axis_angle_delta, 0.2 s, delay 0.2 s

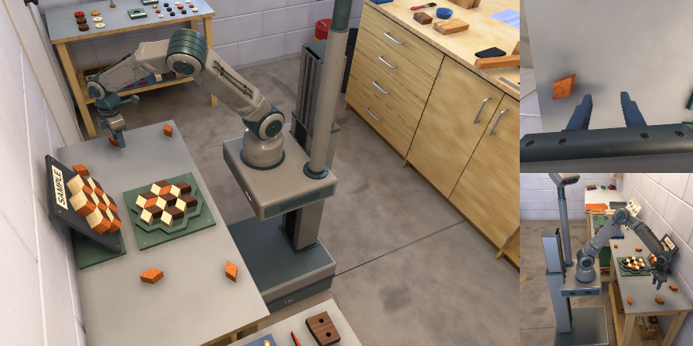R 521 -199 78, 0 0 -100, -19 98 0, 42. Base. Camera 532 963 993, -31 -64 -71, -91 42 2

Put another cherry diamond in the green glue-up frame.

position: 0.8 -7.6 -1.7; rotation: -0.01 -0.02 -1.00 15.7
base: 0.0 0.0 0.0
